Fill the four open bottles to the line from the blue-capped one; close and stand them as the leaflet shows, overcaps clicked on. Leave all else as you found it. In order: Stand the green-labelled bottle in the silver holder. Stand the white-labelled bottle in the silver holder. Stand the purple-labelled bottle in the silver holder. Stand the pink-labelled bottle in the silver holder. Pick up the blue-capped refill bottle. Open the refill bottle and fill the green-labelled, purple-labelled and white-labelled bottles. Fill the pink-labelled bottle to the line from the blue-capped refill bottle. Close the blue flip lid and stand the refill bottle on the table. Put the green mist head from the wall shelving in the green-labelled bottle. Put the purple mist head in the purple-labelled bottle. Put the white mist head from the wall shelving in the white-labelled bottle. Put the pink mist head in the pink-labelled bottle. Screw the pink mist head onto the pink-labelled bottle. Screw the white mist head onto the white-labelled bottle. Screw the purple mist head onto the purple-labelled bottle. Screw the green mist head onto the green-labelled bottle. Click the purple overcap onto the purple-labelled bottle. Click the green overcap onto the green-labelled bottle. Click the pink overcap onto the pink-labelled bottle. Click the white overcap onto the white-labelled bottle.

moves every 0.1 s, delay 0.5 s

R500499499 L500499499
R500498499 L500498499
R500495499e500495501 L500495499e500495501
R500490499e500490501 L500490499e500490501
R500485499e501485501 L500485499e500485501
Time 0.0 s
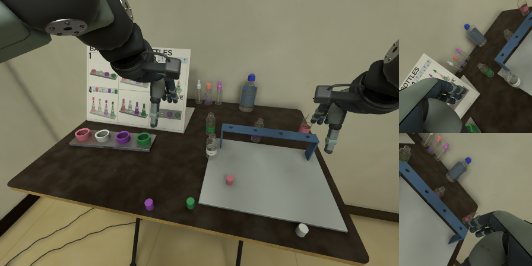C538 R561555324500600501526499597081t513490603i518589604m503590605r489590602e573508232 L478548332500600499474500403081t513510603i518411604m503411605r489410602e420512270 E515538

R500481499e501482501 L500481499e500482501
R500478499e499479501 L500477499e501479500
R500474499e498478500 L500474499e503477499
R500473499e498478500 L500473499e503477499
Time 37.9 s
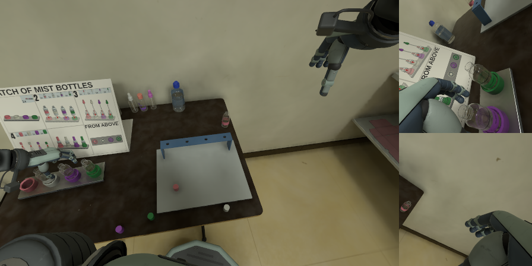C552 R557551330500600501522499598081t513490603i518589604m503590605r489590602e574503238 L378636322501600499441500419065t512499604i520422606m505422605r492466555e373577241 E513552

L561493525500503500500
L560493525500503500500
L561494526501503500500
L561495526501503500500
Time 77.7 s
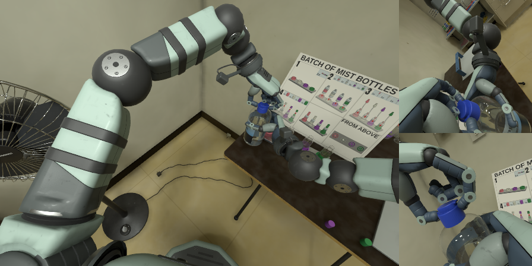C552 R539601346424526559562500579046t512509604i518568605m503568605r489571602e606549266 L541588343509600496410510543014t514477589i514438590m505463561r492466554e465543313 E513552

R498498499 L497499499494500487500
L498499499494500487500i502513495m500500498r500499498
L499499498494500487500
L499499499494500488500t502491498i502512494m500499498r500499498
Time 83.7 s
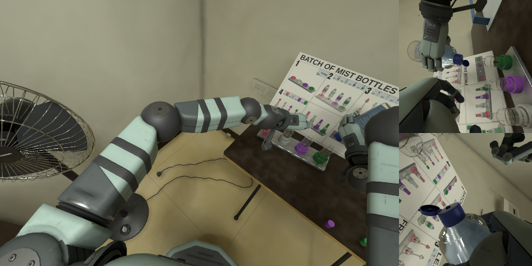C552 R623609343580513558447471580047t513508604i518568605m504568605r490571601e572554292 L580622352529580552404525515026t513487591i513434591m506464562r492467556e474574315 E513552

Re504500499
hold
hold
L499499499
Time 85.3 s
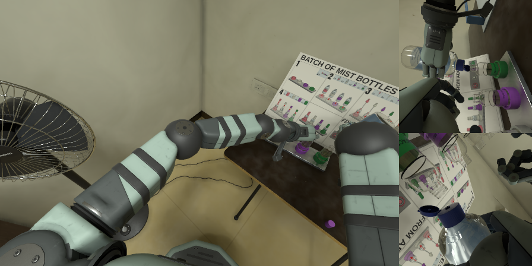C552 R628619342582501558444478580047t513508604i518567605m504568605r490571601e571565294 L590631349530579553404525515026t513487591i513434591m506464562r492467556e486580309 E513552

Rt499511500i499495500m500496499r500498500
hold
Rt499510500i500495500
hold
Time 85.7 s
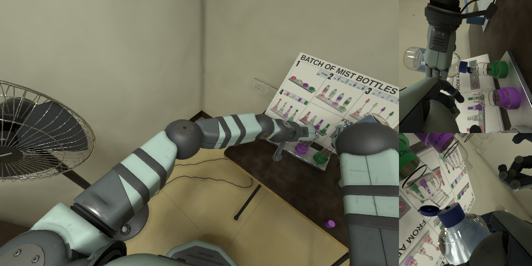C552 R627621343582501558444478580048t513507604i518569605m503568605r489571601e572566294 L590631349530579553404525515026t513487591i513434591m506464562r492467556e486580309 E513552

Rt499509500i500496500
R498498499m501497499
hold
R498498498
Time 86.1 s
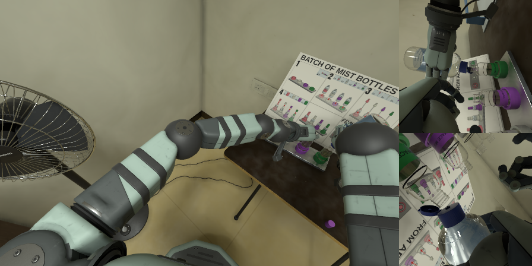C552 R627621343582501558444478580050t513506604i517569605m503568605r489571602e572566294 L590631349530579553404525515026t513487591i513434591m506464562r492467556e486580309 E513552

Rr500498500
hold
hold
Rt499519498i500490499m500493499r501497500
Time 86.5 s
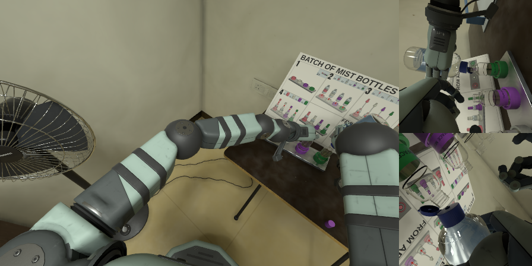C552 R626621343582501558444478580050t513506604i518569605m504569605r489571602e572565294 L590631349530579553404525515026t513487591i513434591m506464562r492467556e486580309 E513552

Rt501533494i499482498m500489498r501495500
Rt502541489i499477496m500487497r500494500
Rm500487497r500493499
Rt502538490
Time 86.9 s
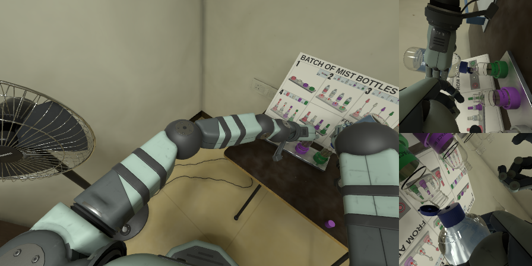C552 R626621343582501558444478580050t513506604i518569605m504569605r489571602e572566294 L590631349530579553404525515026t513487591i513434591m506464562r492467556e486580309 E513552

Rm500486496
Rr500493499
hold
hold
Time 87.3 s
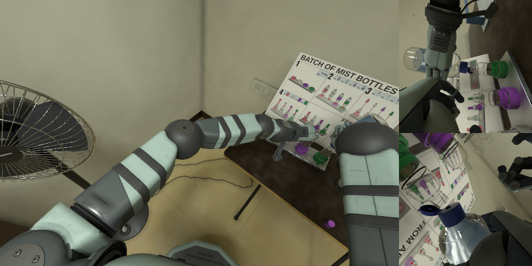C552 R626621343582501558444478580046t513509604i518568605m504568605r490571602e572566294 L590631349530579553404525515026t513487591i513434591m506464562r492467556e486580309 E513552

hold
hold
hold
hold
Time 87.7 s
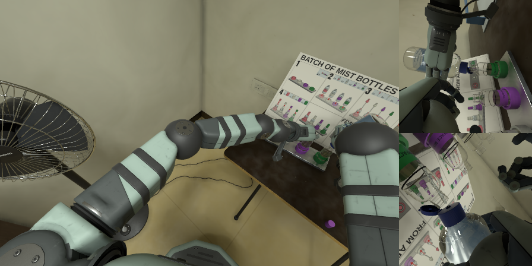C552 R626621343582501558444478580046t513510604i517568605m503568605r490571602e572566294 L590631349530579553404525515026t513487591i513434591m506464562r492467556e486580309 E513552

hold
hold
hold
Rt501538489
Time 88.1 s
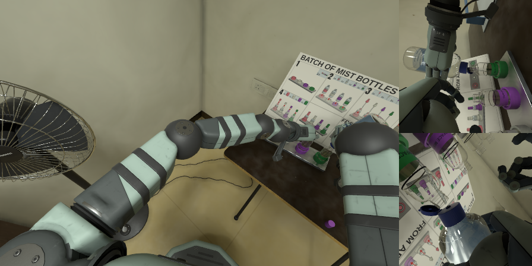C552 R626621343582501558444478580046t513510604i517568605m503568605r489571602e572566294 L590631349530579553404525515026t513487591i513434591m506464562r492467556e486580309 E513552

Rt500534492i500481497m500489497
Rt499526496i500485499m500491498r501495500
Rt498520498i500489500m501493499
Rt498516499i500491500m501494499r501496500
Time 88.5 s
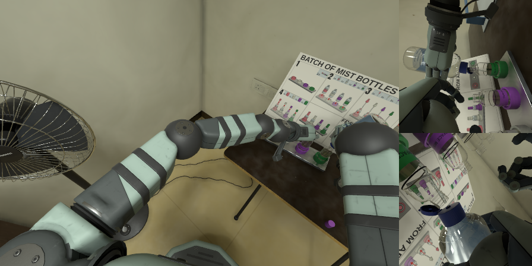C552 R626621343582501558444478580046t513510604i517568605m503568605r489571602e572566294 L590631349530579553404525515026t513487591i513434591m506464562r492467556e486580309 E513552

Rt498514500i500492500r500497500
Rt499513500i500493500m500495499
Rt499512500i499494500r500498500
Rt500511500i499495500m500496499
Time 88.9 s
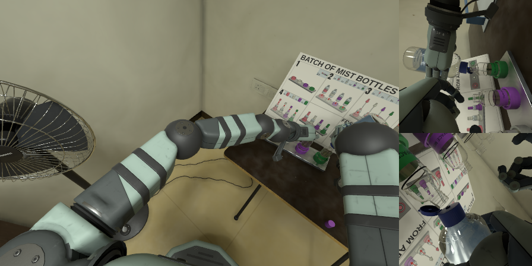C552 R626621343582501558444478580047t513509604i518568605m503568605r490571602e572566294 L590631349530579553404525515026t513487591i513434591m506464562r492467556e486580309 E513552

hold
Rt500510500i500496500r500498500
Rt500509500m500496499
hold
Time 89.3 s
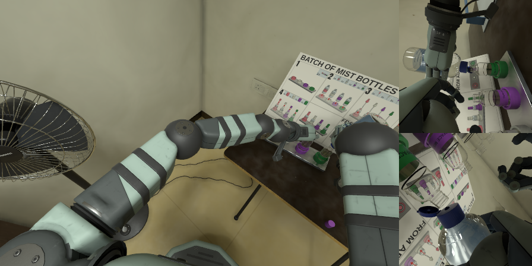C552 R626621343582501558444478580049t512507604i518569605m504568605r490571602e572566294 L590631349530579553404525515026t513487591i513434591m506464562r492467556e486580309 E513552

hold
Rr500499500
Rt500519498i499490499m500494498r500497500
Rt501533494i499482498m500490498r500495499
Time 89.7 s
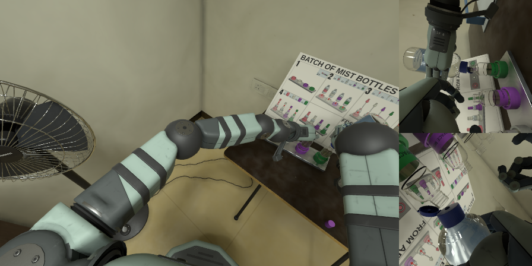C552 R626621343582501558444478580050t512507604i518569605m504569605r490571602e572566294 L590631349530579553404525515026t513487591i513434591m506464562r492467556e486580309 E513552

Rt502541489i499477496m500487497r500494499
Rm500486497r500493499
Rt502538490
Rt502537490
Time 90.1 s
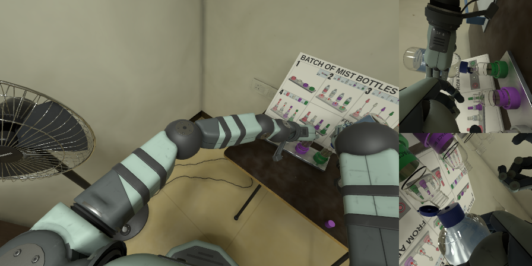C552 R626621343582501558444478580050t513506604i518569605m504569605r490572602e572566294 L590631349530579553404525515026t513487591i513434591m506464562r492467556e486580309 E513552

Rr500493499
hold
hold
hold
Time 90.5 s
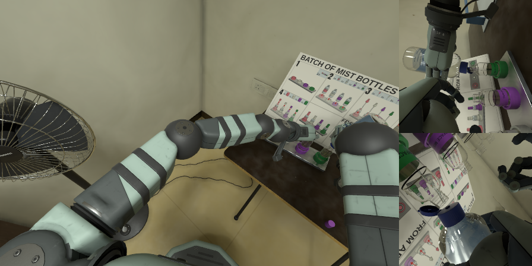C552 R626621343582501558444478580045t513510604i518568605m504568605r490571602e572566294 L590631349530579553404525515026t513487591i513434591m506464562r492467556e486580309 E513552

hold
hold
Rt501534492i499480497m500488497
Rt500526496i500485499m500491498r500494500
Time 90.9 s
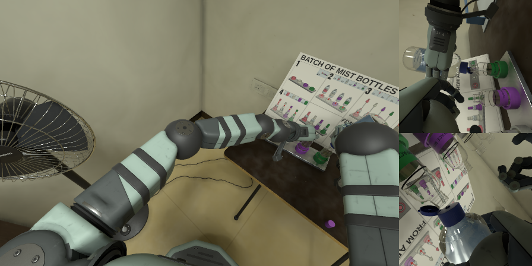C552 R626621343582501558444478580045t513510604i518568605m504568605r490571601e572566294 L590631349530579553404525515026t513487591i513434591m506464562r492467556e486580309 E513552

Rt500520498i500489499m500493498r500495500
Rt499516499i500491500m500494499r500496500
Rt499514500i500492500m500495499r500497500
Rt499512500i500494500
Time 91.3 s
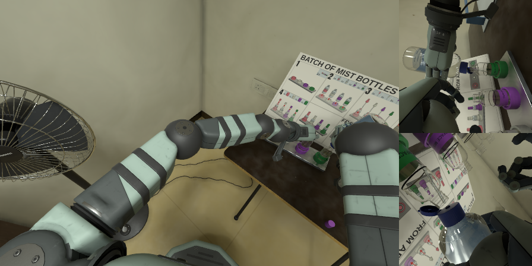C552 R626621343582501558444478580045t513510604i518568605m504568605r490571601e572566294 L590631349530579553404525515026t513487591i513434591m506464562r492467556e486580309 E513552

Rt499512500
Rt499511500i499495500m500496499r500498500
Rt499514499i499493500m500495499
Rt501527496i499486499m500492498r501496500
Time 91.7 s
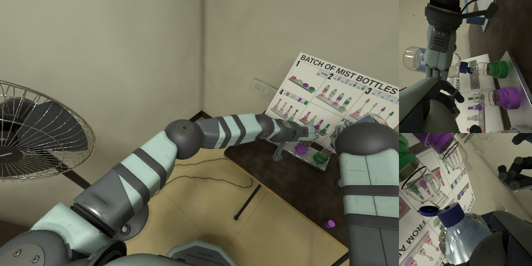C552 R626621343582501558444478580048t513508604i518568605m503568605r489571602e572566294 L590631349530579553404525515026t513487591i513434591m506464562r492467556e486580309 E513552

Rt502539490i499479496m501488497r501494499
Ri500478496m501487497
Rr500493499
hold
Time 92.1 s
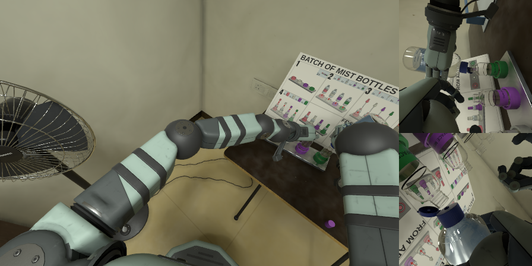C552 R626621343582501558444478580049t513507604i518569605m503568605r489571602e572566294 L590631349530579553404525515026t513487591i513434591m506464562r492467556e486580309 E513552

hold
hold
hold
hold
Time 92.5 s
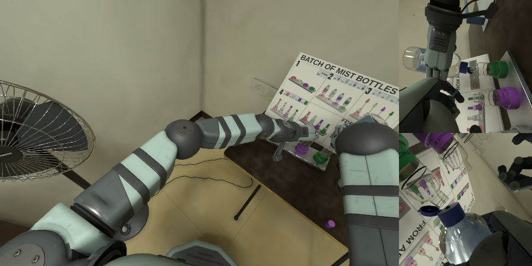C552 R626621343582501558444478580045t513510604i518567605m504568605r490571602e572566294 L590631349530579553404525515026t513487591i513434591m506464562r492467556e486580309 E513552

hold
hold
hold
hold
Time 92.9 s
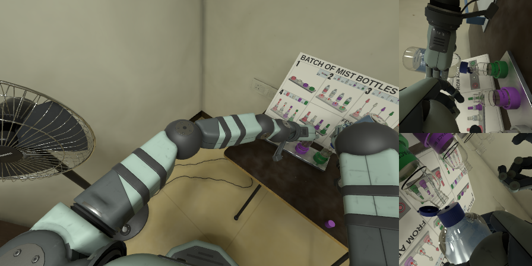C552 R626621343582501558444478580045t513510604i518567605m504568605r490571602e572566294 L590631349530579553404525515026t513487591i513434591m506464562r492467556e486580309 E513552

hold
Rt502532493i499482497m500489497
Rt501524497i499487499m500492498r500495500
Rt500519498i499490499m500493498
